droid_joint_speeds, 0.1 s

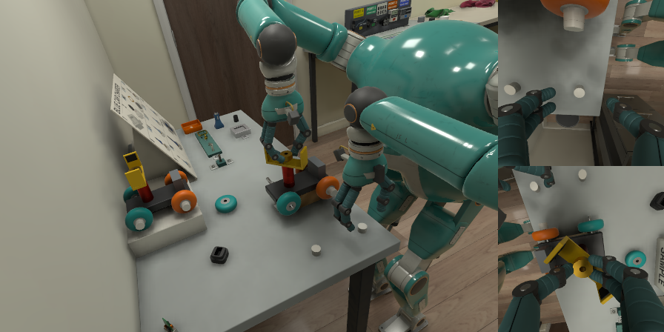R joints 143 45 -97 100 121 -78 86, 433 -3 154, 0 0 -100, 99 -15 0, 19, tips 0 -18 144, 12 18 146, -12 18 146. L joints 97 66 -61 136 95 -97 92, 348 160 48, 0 7 -100, -100 1 0, 72, tips 0 45 145, 12 -44 147, -12 -44 146. Torso joints 412. Base. Camera 679 493 489, -24 -80 -54, -91 38 -16

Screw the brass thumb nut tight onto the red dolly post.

[0.23, -0.06, -0.35, -0.04, 0.22, 0.22, 1.76, 0.97, 0.000, 0.000, 0.000, 0.000, 0.000, 0.000, 0.000, 0.000, 0.000, -0.02, -0.01, -0.01, -0.01, -0.01, 0.01, -0.01, 0.43, 0.000, 0.000, 0.000, 0.000, 0.000, 0.000, 0.000, 0.000, 0.000, 0.004, 0.000, 0.000, 0.00]
